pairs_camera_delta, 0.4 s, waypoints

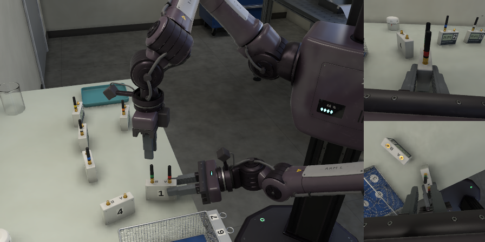R -74 69 848, -1 85 53, 16 -53 84, 22. L -25 169 917, -98 17 10, -1 -56 83, 25. Camera 692, 1 -83 -56

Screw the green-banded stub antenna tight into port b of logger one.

R: position x=-1 y=+11 z=+8 rotation rx=+2.2 ry=-41.8 rz=-26.9 | L: position x=-1 y=-1 z=+1 rotation rx=+0.0 ry=+0.0 rz=+0.1 grip=-24
